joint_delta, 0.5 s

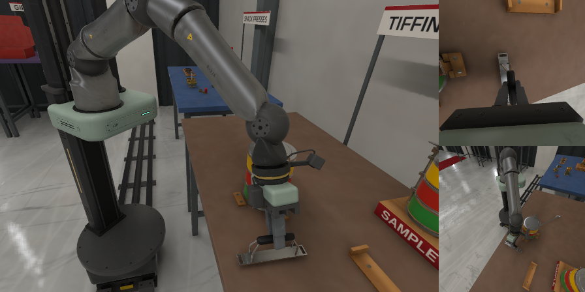R joints 8 61 -2 67 -14 35 -41, 756 -146 56, 29 -20 -93, 62 -70 35, 15. Torso joints 531. Base. Camera 804 -472 428, -43 76 -48, 86 51 4

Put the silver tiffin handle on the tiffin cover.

R533398564554492535385485 B500500500
